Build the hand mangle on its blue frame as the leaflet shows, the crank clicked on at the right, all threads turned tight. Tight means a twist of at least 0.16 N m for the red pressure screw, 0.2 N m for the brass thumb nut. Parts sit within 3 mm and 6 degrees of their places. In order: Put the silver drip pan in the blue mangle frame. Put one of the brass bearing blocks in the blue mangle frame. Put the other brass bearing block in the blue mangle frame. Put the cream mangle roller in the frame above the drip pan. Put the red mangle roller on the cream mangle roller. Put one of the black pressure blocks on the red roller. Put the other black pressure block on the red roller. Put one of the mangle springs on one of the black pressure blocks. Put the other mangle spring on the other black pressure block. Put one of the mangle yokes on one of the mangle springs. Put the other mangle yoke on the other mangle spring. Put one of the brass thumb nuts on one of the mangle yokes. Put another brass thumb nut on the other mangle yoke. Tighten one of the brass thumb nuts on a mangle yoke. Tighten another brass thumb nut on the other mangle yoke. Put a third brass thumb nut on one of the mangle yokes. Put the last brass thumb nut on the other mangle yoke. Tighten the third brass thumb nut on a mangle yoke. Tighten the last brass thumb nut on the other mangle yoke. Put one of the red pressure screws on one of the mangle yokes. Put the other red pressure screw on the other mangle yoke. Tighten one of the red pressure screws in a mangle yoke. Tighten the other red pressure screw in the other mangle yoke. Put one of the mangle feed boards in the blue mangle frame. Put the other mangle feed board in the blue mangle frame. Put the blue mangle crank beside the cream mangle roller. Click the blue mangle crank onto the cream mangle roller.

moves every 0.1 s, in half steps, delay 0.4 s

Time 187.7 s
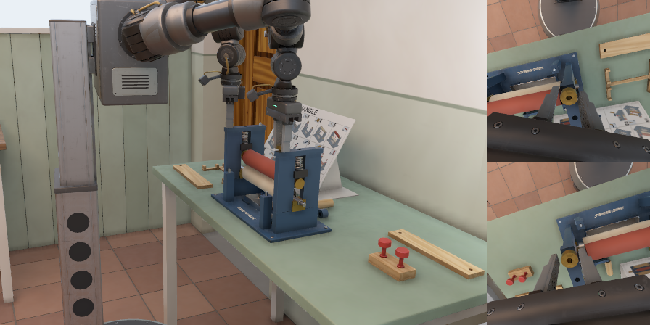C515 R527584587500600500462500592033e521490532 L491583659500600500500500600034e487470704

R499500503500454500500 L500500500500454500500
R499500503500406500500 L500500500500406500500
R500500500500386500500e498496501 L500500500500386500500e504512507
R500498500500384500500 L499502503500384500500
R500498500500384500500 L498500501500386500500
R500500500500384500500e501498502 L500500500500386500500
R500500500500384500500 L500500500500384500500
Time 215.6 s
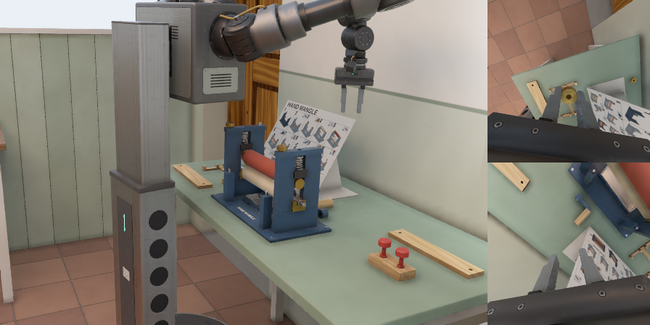C515 R581568656500600500400500502035e591480595 L471568780500600500600500501024e421480799

B486499584
B486499584
B486499582
B485499580
B486499576
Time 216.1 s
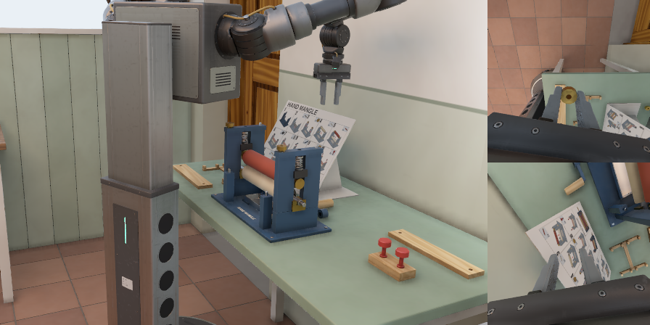C515 R569568687500600500403500474035e596480635 L429568776500600500596500529024e371480778

B487499571
L504498499 B488499567
B489499562
R502500499 B491499554
B492499547
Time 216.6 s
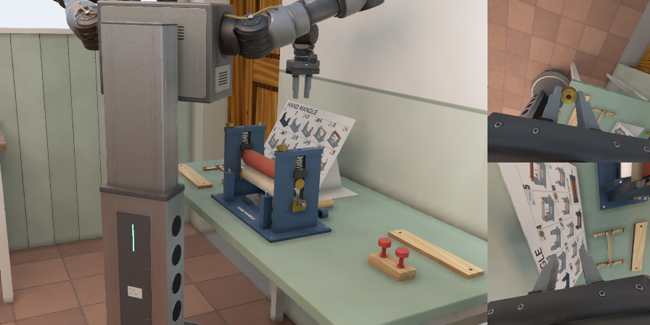C515 R546568717500600500416500446035e588480673 L385568757500600500582500557024e333480745

B493500541
B494500533
B495500524
R504502499 L504500501 B497500517
R504500499500502500500 L505500502 B499500509
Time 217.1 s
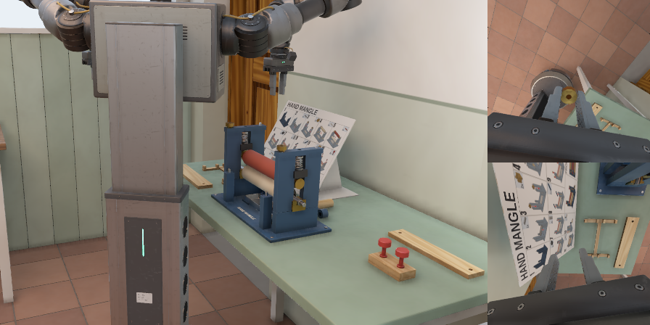C515 R529568730500600500427500431035e578480696 L363568741500600500570500571024e313480717

hold
R501500502500500500500
hold
R499500498
hold
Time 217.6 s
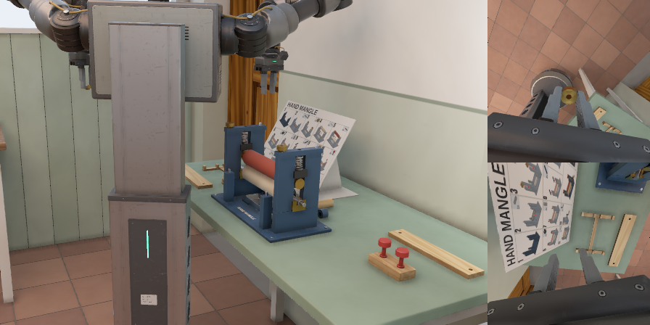C515 R525568733500600500430500429035e574480702 L359568737500600500567500574024e309480709

hold
hold
R504500505500486500500
R508500510500470500500
R512500517500446500500
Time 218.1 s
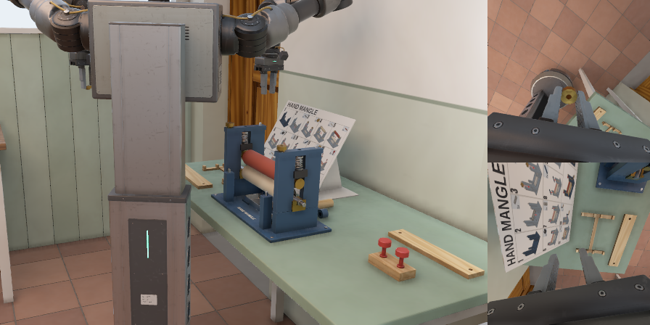C515 R525568733500600500430500429035e574480702 L359568737500600500567500574024e309480709

R517500524500424500524
R521500531502410499500e500498500
R524500532502404499500e497494499
R526498533502402499500e498498501
R526498533500400500500e498496501
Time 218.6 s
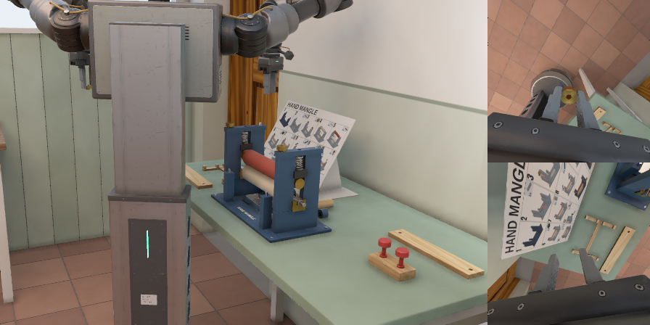C515 R527568736500600499461499408035e574481702 L359568737500600500567500574024e309480709

R526500533502400499500
R527500535502400499500
R529500535502400499500
R529500535502402499500e491490505
R531500534502402499500
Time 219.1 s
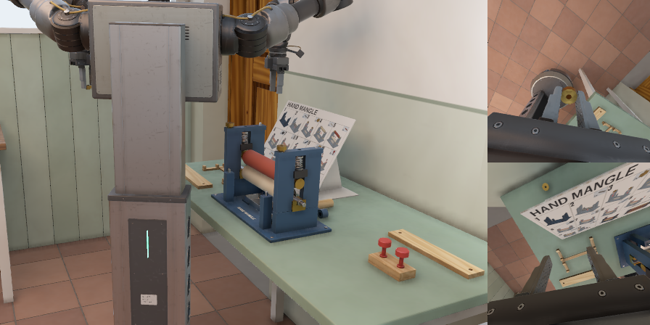C515 R534568746500600500555500417059e574480702 L359568737500600500567500574024e309480709

R531500536502400499500
R533502535500400500500
R536504538502400499500
R539504540502400499500e492508513
R540506537502400499500
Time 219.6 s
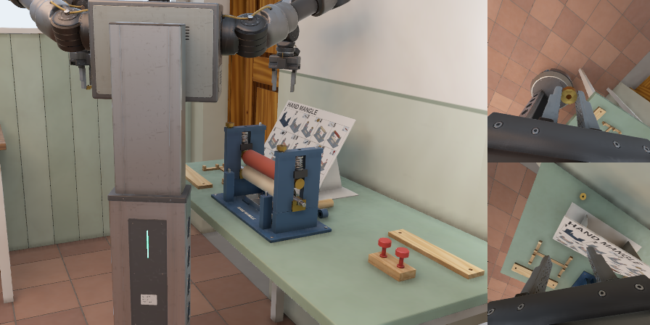C515 R541568754500600500598500482059e572479704 L359568737500600500567500574024e309480709

R542510536502400499500e491514518
R542516536502402499500e490520520
R544530536501404497500e493530522
R543546534502412499500e494542525
R539568527500432500500e498554524
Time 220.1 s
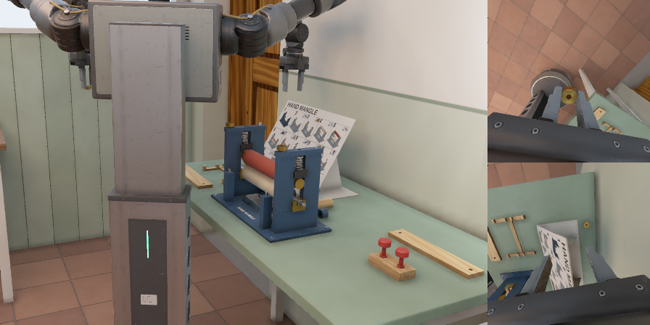C515 R552569764499600500574501567059e569481708 L359568737500600500567500574024e309480709

R532588519500450500500e500566523
R519596513502470499500e502570518
R511594507502486499500
R505592502502494499500
R504592499
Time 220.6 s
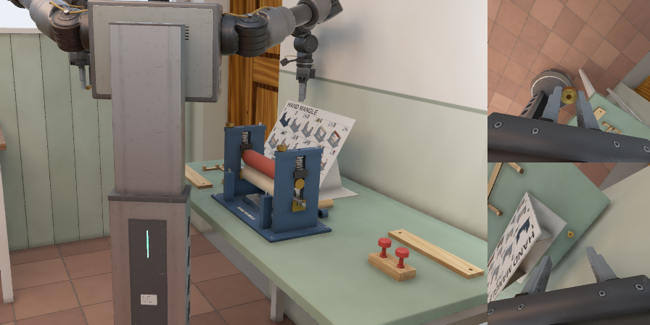C515 R562584772499600499514501599059e567493714 L359568737500600500567500574024e309480709

R501594497
R503596497
R504594494
R507592489
R511586482
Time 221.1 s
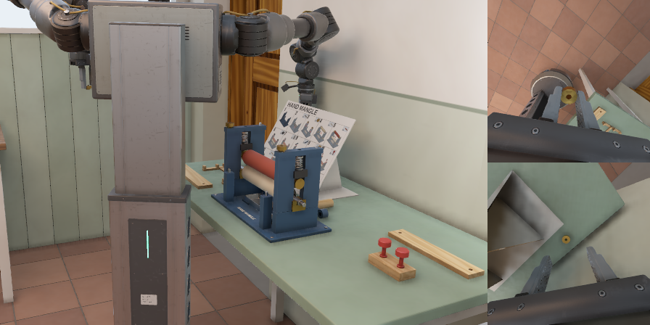C515 R564612773500600499507501600059e566509718 L359568737500600500567500574024e309480709

R517578475
R517558475
R514536480
R507514489
R501504496
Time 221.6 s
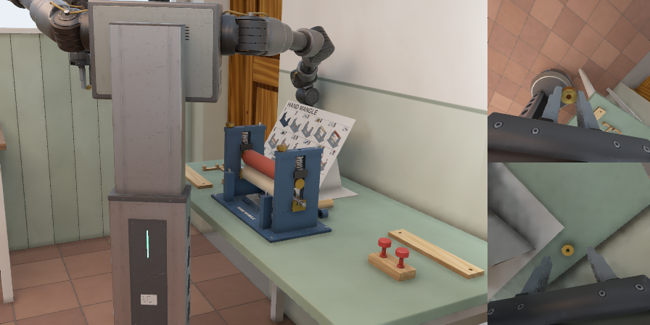C515 R567635768500600499507501600059e564525719 L359568737500600500567500574024e309480709

hold
hold
hold
hold
R501504497500498500500
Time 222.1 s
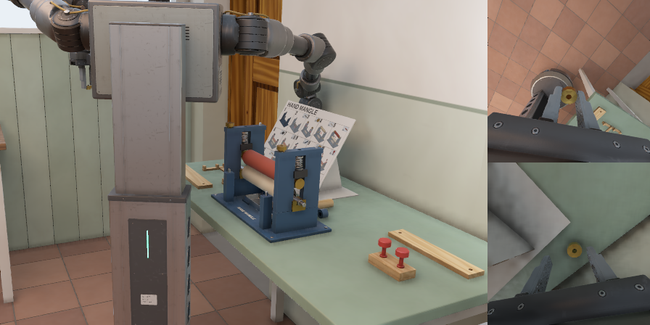C515 R568638766500600500507500600059e565528718 L359568737500600500567500574024e309480709

R501512496
R501522496
R499526498
R500522500
R500514500500500500460
R500506500500500500460
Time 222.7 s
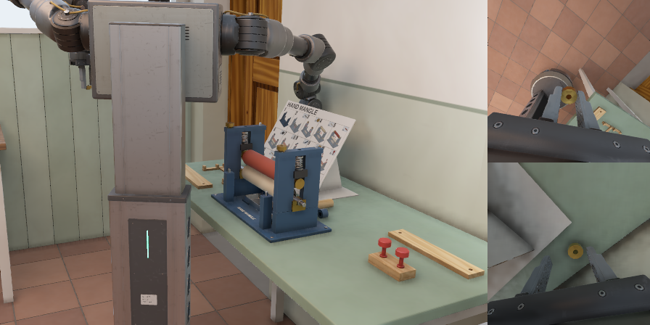C515 R568640766500600500506500600059e565530718 L359568737500600500567500574024e309480709

R500502500500500500460
R500500500500500500460
hold
hold
hold
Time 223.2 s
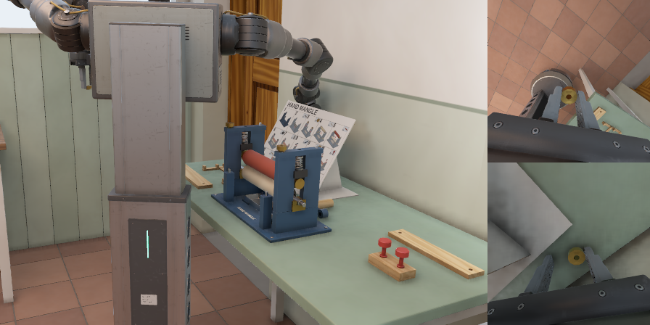C515 R568644766500600500506500600031e563533719 L359568737500600500567500574024e309480709

hold
R499502498
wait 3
R499488503
R496468506
R489444517
R482426523
R478418529
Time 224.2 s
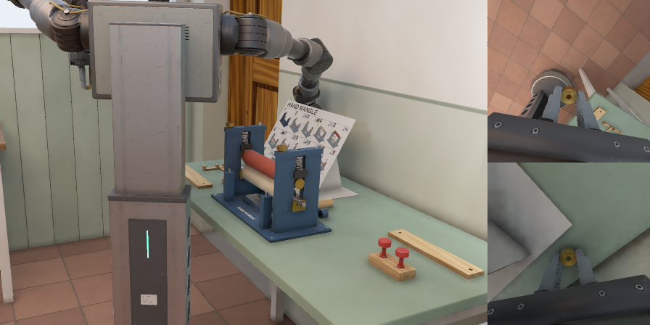C515 R568644766500600500506500600024e563532719 L359568737500600500567500574024e309480709

R477418527
R480418522
R485412518
R486398515500498500500
R485384512
